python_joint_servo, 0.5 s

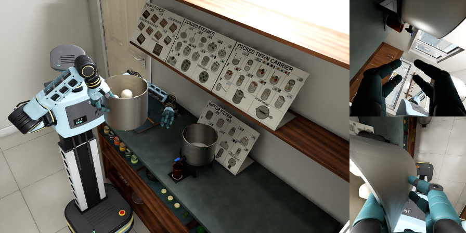R joints 128 19 -72 77 -51 108 -14, 364 -7 606, 0 29 -96, 1 -96 -29, 0, tips 18 -7 129, 19 7 131, -19 8 131, -19 -5 130. L joints -67 41 45 91 -23 80 -93, 250 449 191, 68 -72 -12, 37 20 91, 23, tips 18 20 131, 19 -20 131, -19 -20 131, -19 19 131. Torso joints 815. Base. Camera 1236 -460 1317, -56 55 -62, 68 73 5
right.servo_j([2.239, 0.337, -1.259, 1.348, -0.886, 1.877, -0.239])
right.gripper.move(0.000)
right.move_thumb(0.018, -0.007, 0.129)
right.move_index(0.019, 0.007, 0.131)
right.move_middle(-0.019, 0.008, 0.131)
right.move_ring(-0.019, -0.005, 0.130)
left.servo_j([-1.162, 0.714, 0.782, 1.590, -0.407, 1.403, -1.625])
left.gripper.move(0.023)
left.move_thumb(0.018, 0.020, 0.131)
left.move_index(0.019, -0.020, 0.131)
left.move_middle(-0.019, -0.020, 0.131)
left.move_ring(-0.019, 0.019, 0.131)
torso.move(0.815)
base.move(0.000, 0.000, 0.000)

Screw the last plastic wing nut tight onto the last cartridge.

right.servo_j([2.233, 0.357, -1.245, 1.359, -0.879, 1.854, -0.237])
right.move_thumb(0.018, 0.018, 0.112)
right.move_index(0.019, -0.034, 0.095)
right.move_middle(-0.019, -0.033, 0.097)
right.move_ring(-0.019, 0.033, 0.095)
left.servo_j([-1.168, 0.713, 1.158, 1.455, -1.167, 1.371, -1.379])
left.move_ring(-0.019, 0.020, 0.131)
